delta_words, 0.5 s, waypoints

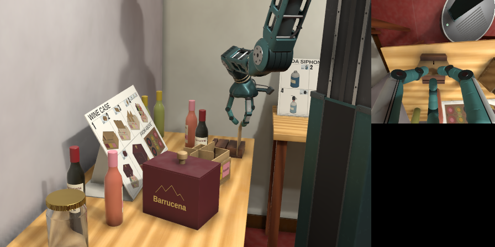R 211 413 1450, 0 100 0, -70 0 -71, 22, tips 0 -20 151, 17 10 151, -16 9 151. Base. Camera 537, 1 28 96, 100 -2 0

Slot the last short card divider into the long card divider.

R down 15 tipaway 0 close 16t500504499i496497498m505497498 B500500500
